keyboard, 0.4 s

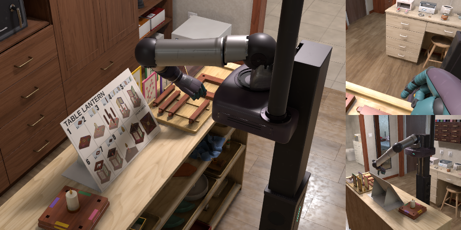R 103 1172 1720, 25 87 42, 86 0 -51, 24, tips 15 19 124, 15 74 126, 6 43 74, -10 40 66, -21 39 60. Base. Camera 2148, 0 60 80, 100 0 0

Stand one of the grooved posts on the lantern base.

> d19 f23 w29
